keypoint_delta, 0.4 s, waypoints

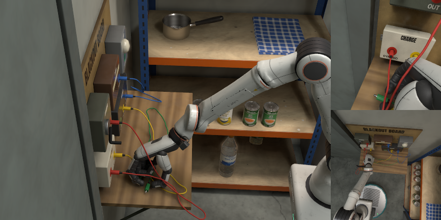R -52 1157 951, -8 91 -40, -98 1 21, 9, tips 24 45 154, 25 89 157, 9 61 105, -14 57 94, -31 56 84. Base. Camera 1160, 0 65 76, 100 -1 0

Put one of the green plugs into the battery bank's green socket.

R500500500493500501507500498t500505500i500495500m500500501r500500501l500500500
